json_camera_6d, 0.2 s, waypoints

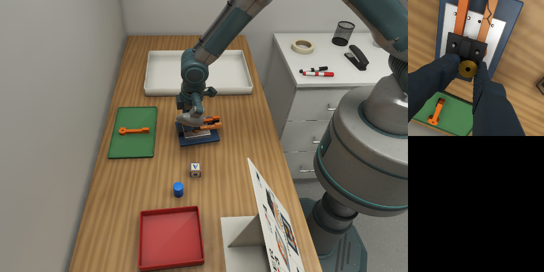R -51 -33 957, -10 62 78, 20 78 -60, 25. Base. Camera 736, 3 -69 -73
{"arm": {"position": [-0.051, -0.033, 0.957], "rotation": [0.974, -0.095, 0.206, 0.202, 0.778, -0.596], "gripper": 0.025}, "base": [0.000, 0.000, 0.000]}

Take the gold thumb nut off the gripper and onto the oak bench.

{"arm": {"position": [-0.051, -0.032, 0.957], "rotation": [0.974, -0.094, 0.205, 0.201, 0.777, -0.596], "gripper": 0.014}, "base": [0.000, 0.000, 0.000]}
